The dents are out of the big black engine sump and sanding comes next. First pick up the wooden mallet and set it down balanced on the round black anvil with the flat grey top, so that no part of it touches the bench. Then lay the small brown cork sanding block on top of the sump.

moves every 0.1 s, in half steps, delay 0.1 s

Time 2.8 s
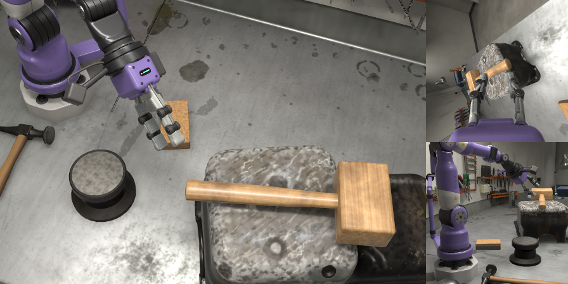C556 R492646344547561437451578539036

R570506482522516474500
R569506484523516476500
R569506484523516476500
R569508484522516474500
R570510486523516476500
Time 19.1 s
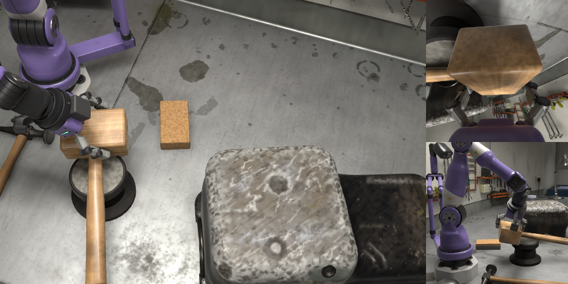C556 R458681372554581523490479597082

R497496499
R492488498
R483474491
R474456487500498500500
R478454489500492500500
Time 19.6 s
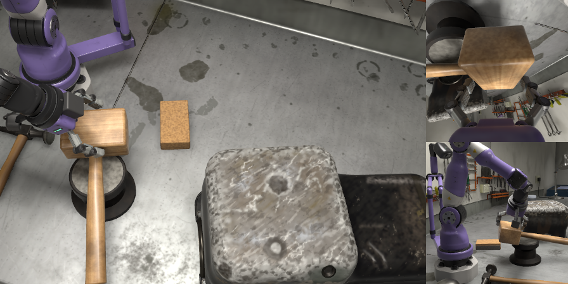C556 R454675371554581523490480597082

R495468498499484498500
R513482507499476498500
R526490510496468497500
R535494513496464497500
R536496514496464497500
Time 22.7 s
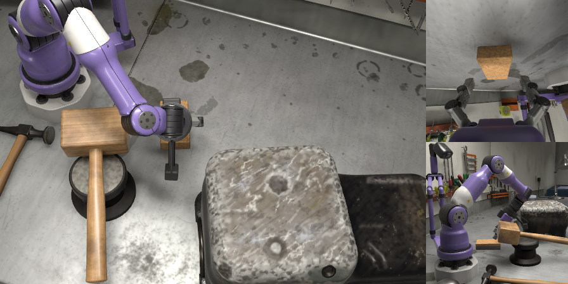C556 R487697389497582557400500494082

R500520512
R500532521
R501538527
R500536525
R499528519
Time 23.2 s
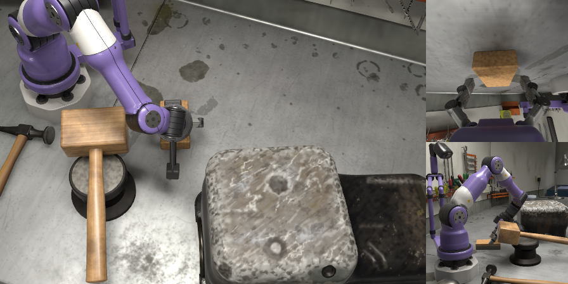C556 R488705395497582557400500495082

R500516512
R501508506
R499504503
hold
hold
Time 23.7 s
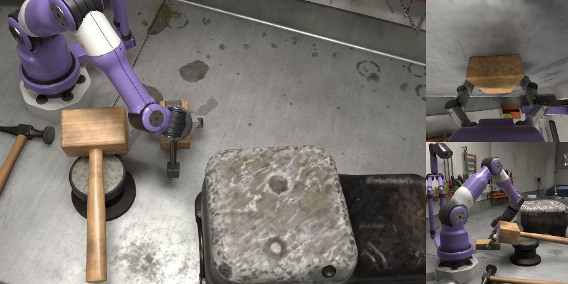C556 R487708397497582557400500494082

R500498500500500500460
R500498500500500500460
R500500500500500500460
hold
R500500500500500500460
R500500500500500500490
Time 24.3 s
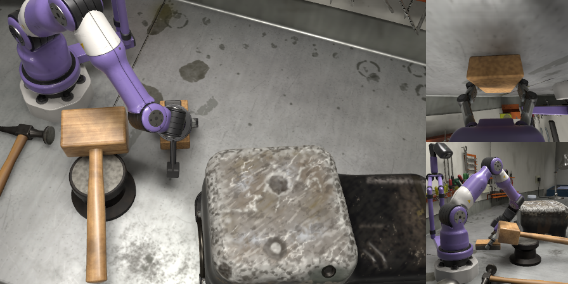C556 R487707396497582557400500494060

R500500500500500500490
R500500500500500500490
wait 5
R498494501
R492484502
R484462504
R478444505500502500500
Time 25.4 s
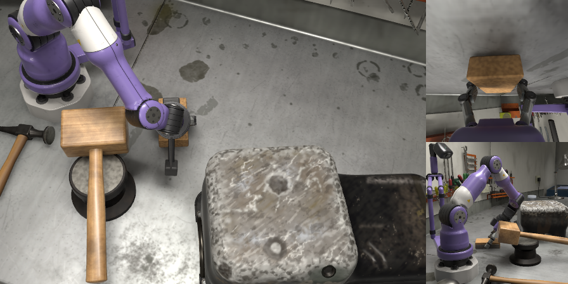C556 R486703397497582557400500495060

R488438500501508502500
R502440492501516502500
R517440481501526502500
R528440473502534499500
R533440468502536499500
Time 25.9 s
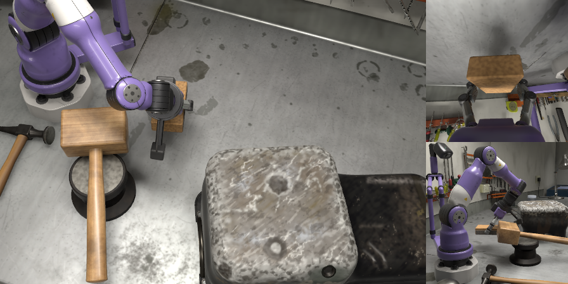C556 R487686394508582556401500514060

R534438467502538499500
R534440467502538499500
R534444467502538499500
R533446465501538502500
R534448463500538500500
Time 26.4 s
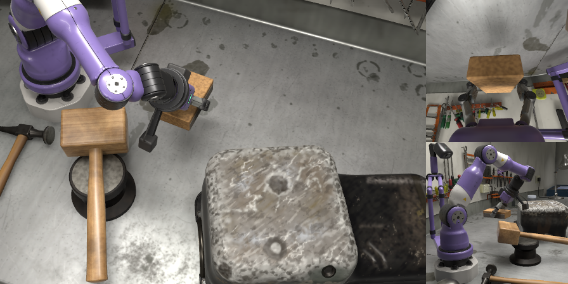C556 R496670384527582550412500547060

R534452463502538499500
R533454465502538499500
R532458464500538500500
R533462461499538498500
R531468462501538497500
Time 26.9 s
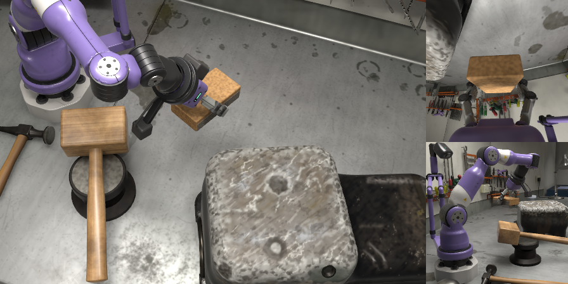C556 R505658374543582538434500575060

R531470462499538498500
R530474460500538500500
R530478460500538500500
R530484460499538498500
R529486458499538498500
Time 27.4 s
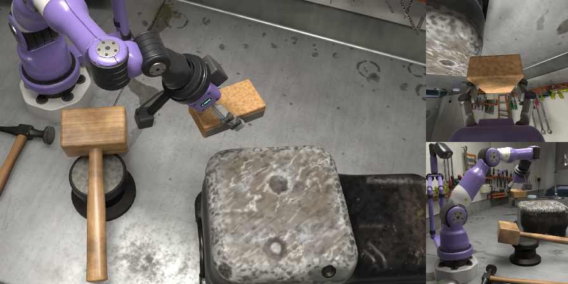C556 R513652364553582521465500593060

R528490459499538498500
R528496459499538498500
R527500458500538500500
R527502458498538501500
R527506458497538499500
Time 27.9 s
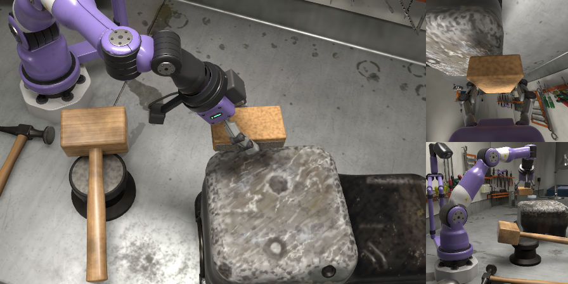C556 R520651352557582501500499600060

R527510458499538498500
R524514457500538500500
R524514457498538501500
R524516457497538499500
R522520458497538499500
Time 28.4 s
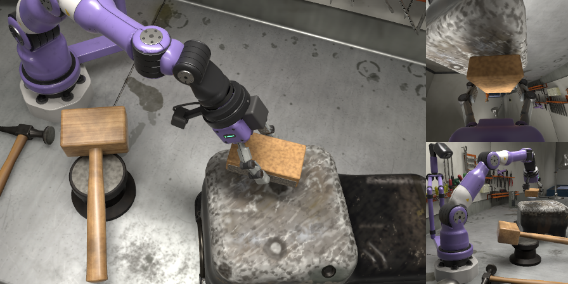C556 R527655340554582480535500594060

R520520461498536501500
R518518467500530500500
R514522476500520500500
R508524486498512501500
R502526495
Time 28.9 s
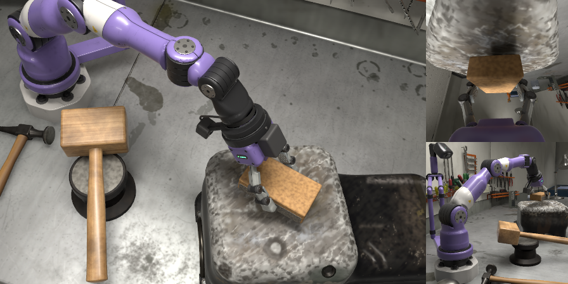C556 R531660333547582468556500583060

R500526500
R500518500
R500510500500500500500
hold
hold
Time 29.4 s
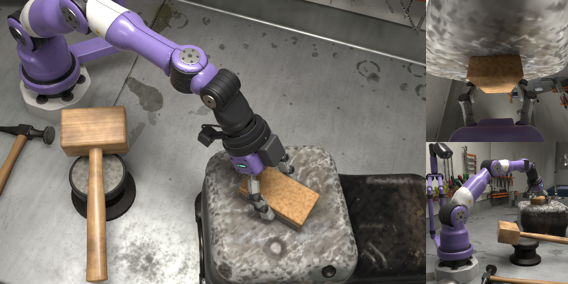C556 R531665332547582467557500582060

R500502500500500500521
hold
hold
hold
hold
hold
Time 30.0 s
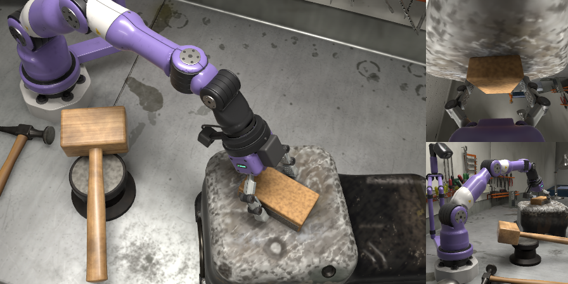C556 R531665332547582467557500582082

R500496500
R496482505
R487464510
R477436515
R471418518
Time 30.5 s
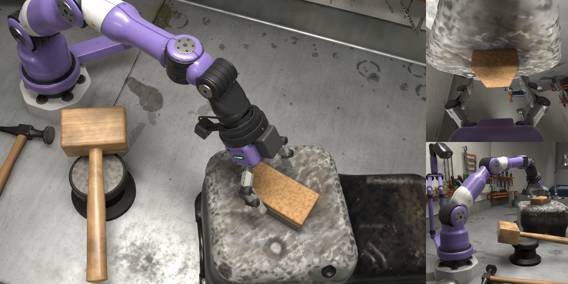C556 R528657334547582467557500583081

R477432515
R485460511
R493482504
hold
hold
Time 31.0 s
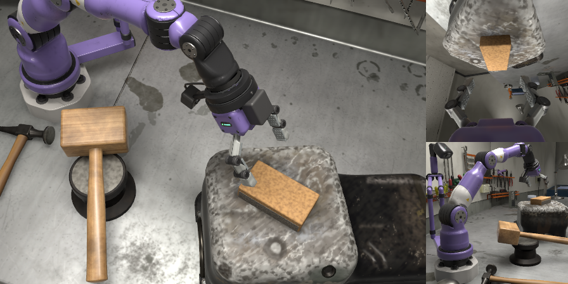C556 R525646337547582467557500582081

hold
hold
hold
hold
hold
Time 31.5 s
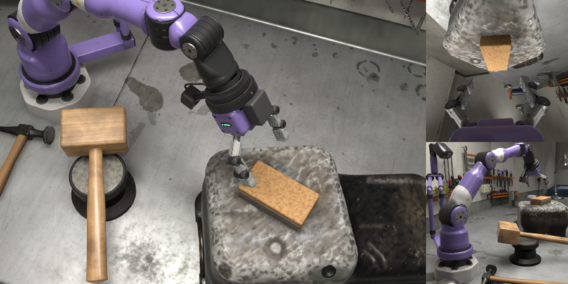C556 R525646337547582467557500582082

hold
hold
hold
hold
hold
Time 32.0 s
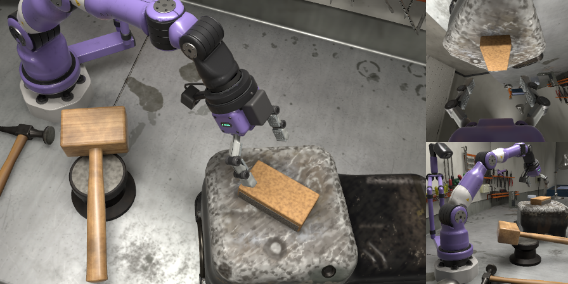C556 R525646337547582467557500582082

done
